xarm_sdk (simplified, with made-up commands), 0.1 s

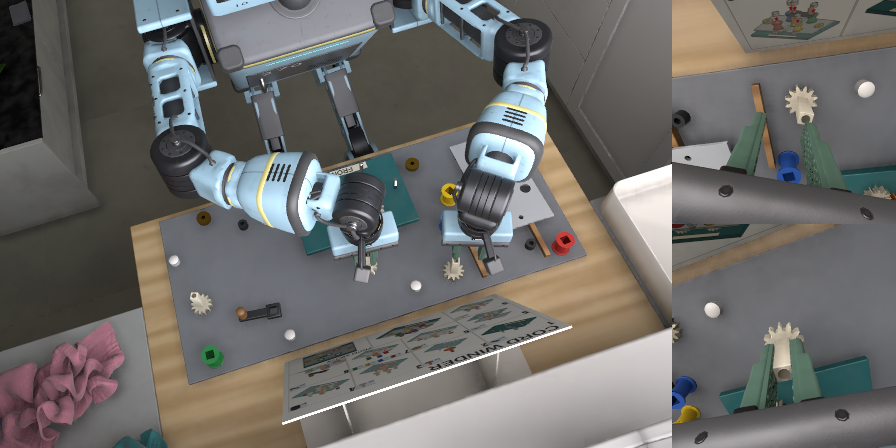R 613 -27 103, 2 1 -100, -9 -100 -1, 14. L 657 157 90, 0 0 -100, -36 -93 0, 35. Base. Camera 1017 -133 1062, -45 7 -89, 30 95 -8
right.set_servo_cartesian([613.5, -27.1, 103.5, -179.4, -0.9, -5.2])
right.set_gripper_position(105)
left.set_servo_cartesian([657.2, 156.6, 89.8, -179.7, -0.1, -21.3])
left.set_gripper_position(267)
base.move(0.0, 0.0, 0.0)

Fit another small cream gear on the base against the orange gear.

right.set_servo_cartesian([568.0, -33.9, 124.5, -179.6, -0.4, -3.7])
right.set_gripper_position(3)
left.set_servo_cartesian([657.3, 157.0, 89.7, -179.8, -0.2, -21.3])
